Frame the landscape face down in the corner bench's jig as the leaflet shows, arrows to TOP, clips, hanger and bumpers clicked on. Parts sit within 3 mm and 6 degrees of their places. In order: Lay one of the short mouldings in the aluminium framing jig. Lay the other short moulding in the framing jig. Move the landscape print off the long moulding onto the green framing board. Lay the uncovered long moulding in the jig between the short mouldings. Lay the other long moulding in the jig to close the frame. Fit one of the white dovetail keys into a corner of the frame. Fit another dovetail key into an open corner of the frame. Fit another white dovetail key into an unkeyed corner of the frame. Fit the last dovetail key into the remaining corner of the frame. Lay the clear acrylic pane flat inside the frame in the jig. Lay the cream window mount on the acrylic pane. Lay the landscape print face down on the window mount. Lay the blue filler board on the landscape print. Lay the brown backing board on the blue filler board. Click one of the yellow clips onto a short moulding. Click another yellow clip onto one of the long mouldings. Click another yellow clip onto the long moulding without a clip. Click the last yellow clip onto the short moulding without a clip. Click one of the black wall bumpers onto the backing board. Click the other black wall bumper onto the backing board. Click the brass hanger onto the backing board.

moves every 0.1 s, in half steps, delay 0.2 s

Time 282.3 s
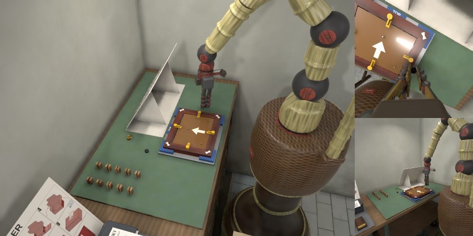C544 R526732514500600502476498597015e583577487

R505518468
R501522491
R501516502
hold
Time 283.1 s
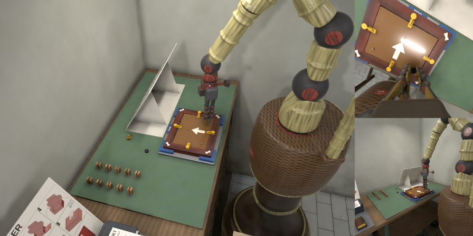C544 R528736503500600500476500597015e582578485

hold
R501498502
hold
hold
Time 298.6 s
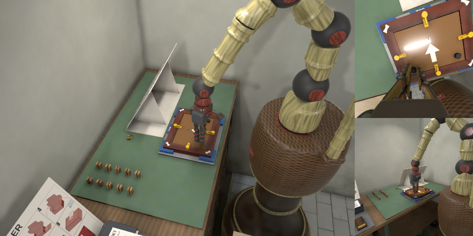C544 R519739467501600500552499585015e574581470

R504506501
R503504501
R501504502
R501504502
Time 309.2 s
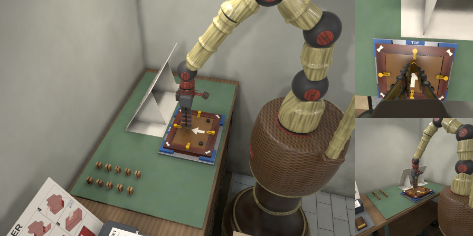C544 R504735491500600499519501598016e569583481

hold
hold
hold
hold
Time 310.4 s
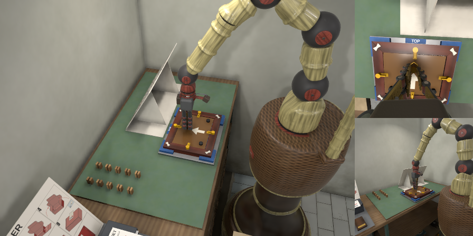C544 R505740491500600499519501598016e566586481

R502504499
R500504500
hold
R501498502
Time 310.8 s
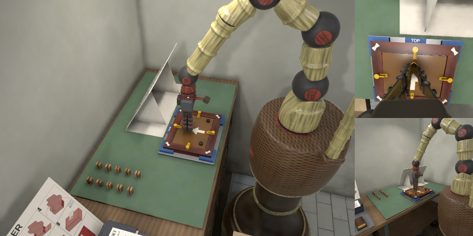C544 R505742491500600499519501598016e565586481

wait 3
R504504499
R504510501
R506514500
R506518500
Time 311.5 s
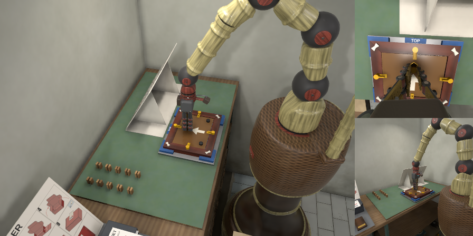C544 R505742491500600499519501598016e565587481

R506520500
R506524500
hold
hold
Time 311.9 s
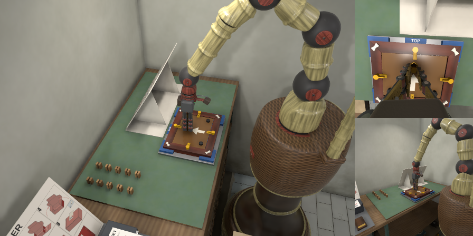C544 R505742491499600500518501598016e564587481

R504510501
R503500501499502498510
R503498501
hold
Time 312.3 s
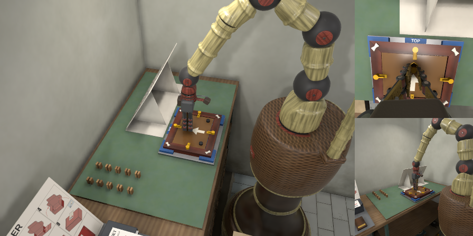C544 R505742491499600499518501598016e564587481

hold
hold
hold
hold
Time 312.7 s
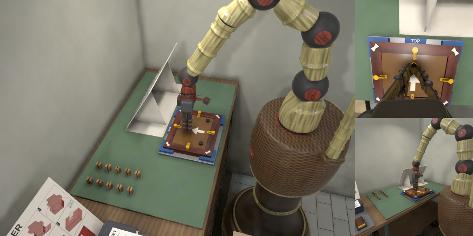C544 R505742491499600499519501598024e565587481

hold
R506476504500500500540
R511456513500500500540
R525444540500500500540
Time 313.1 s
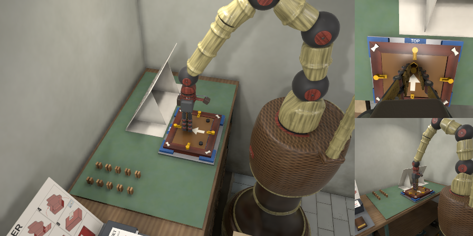C544 R505742491500600499519501598025e565586481

R548452568501500497540
R558454589502500499540
R564454598500500500540
R565454602500500500540
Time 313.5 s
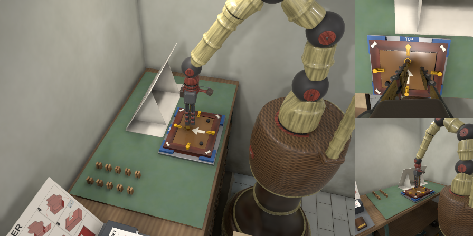C544 R511732500500600500519500598044e576580485

R565454602501500497540
R564454600501500497540
R564454598501500497540
R561456593502500499540
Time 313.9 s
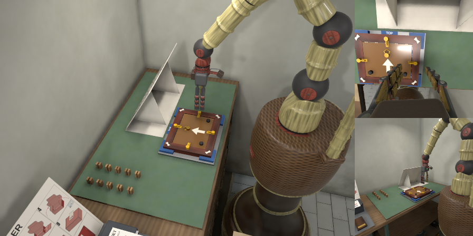C544 R523723520499600499519501598079e587575490

R556460584504500499540
R544470563
R528478543
R514488520
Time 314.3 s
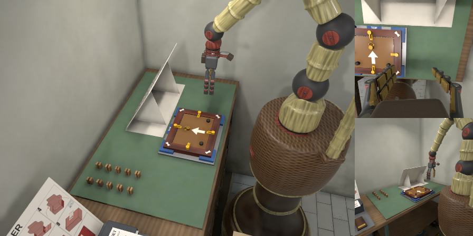C544 R535716538499600499519502598114e595573492

hold
hold
hold
hold
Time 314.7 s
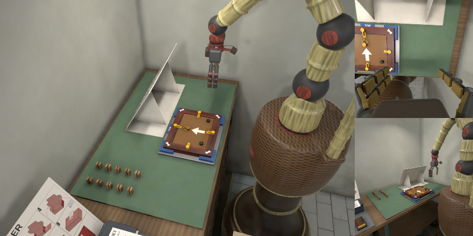C544 R537714542500600499519501598132e595572493

hold
hold
R501496497
hold
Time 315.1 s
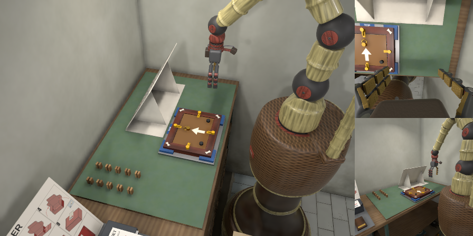C544 R537714542500600500519500598132e595572493

hold
hold
hold
hold
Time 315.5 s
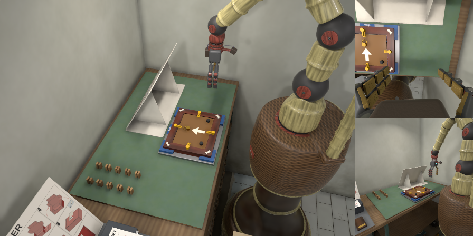C544 R537714542500600500519500598132e595572493

done
